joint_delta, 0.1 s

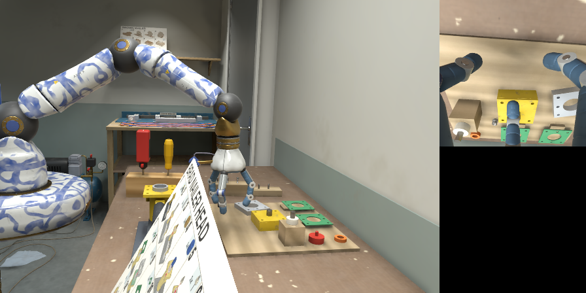R joints -17 52 -43 81 39 60 -98, 612 -85 82, 4 -1 -100, 42 91 1, 79, tips 0 -47 146, 41 23 147, -41 24 147. Torso joints 573. Base. Camera 455 -981 400, 14 97 -18, 99 -14 3

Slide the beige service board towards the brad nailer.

R494521467476533519660499t500501500i500500500m501499500 B500500500
